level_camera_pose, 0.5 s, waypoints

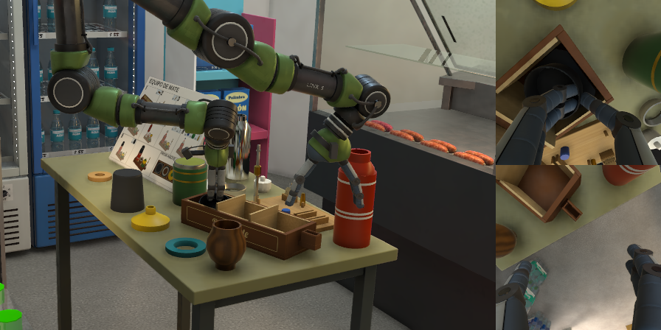R 186 505 1513, 0 100 0, 99 0 13, 126, tips 0 -75 146, 12 74 147, -12 74 147. L -55 599 1797, -1 99 13, -12 -13 98, 0, tips 0 9 144, 12 -6 147, -12 -7 146. Base. Camera 666, 1 28 96, 100 -5 0
R547626628500600500599500513126t500500500i500500500m500500500 L486650699499599513488487598000t500500500i500500500m500500500 B500500500

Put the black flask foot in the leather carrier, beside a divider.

L486654701498598520488480597000t500489496i500514493m500513494
